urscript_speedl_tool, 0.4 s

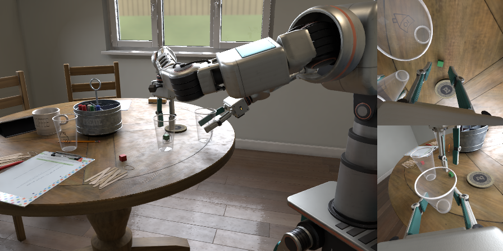R 67 410 1206, -84 50 -22, -25 0 97, 71. L -96 412 1227, 0 100 -1, -76 0 65, 52. Camera 481, 0 32 95, 100 1 0

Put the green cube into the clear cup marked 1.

speedl(in_tool([0.000, 0.000, 0.000, 0.00, 0.00, 0.00]), a=5) # right
rq_move(133) # right
speedl(in_tool([-0.001, 0.004, 0.074, 0.00, 0.00, 0.00]), a=5) # left
rq_move(163) # left
